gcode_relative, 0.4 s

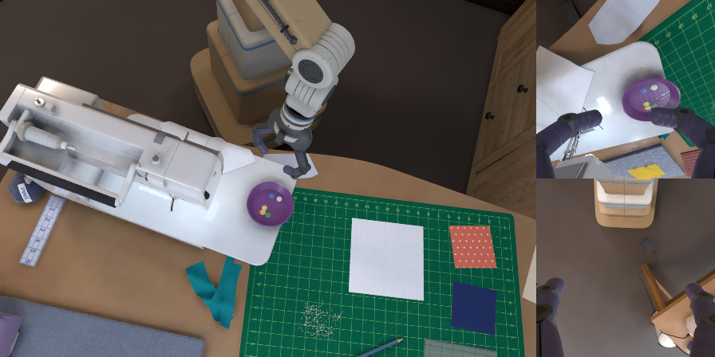R 284 15 366, 0 0 -100, 0 100 0, 126, tips 0 -74 146, 0 74 147. L 290 630 168, 26 12 -96, -41 91 0, 45, tips 0 31 130, 0 -31 131. Camera 483 890 1001, -19 -26 -95, -90 43 6

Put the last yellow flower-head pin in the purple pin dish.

M2
